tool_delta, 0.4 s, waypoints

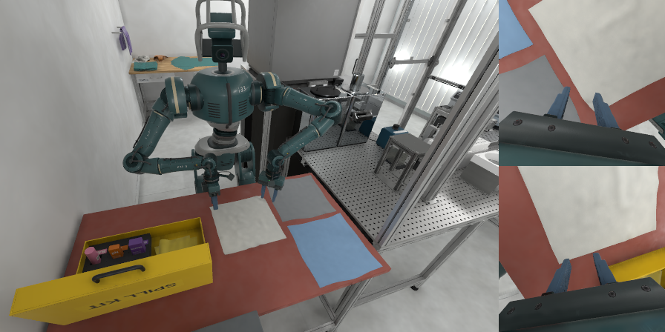R -129 777 738, 7 98 -21, 29 -22 -93, 42. L 117 772 785, -7 99 -11, -92 -2 39, 44. Base. Camera 843, 2 60 80, 100 -4 0

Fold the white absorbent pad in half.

R501531504511499500500 L519484501500494535500
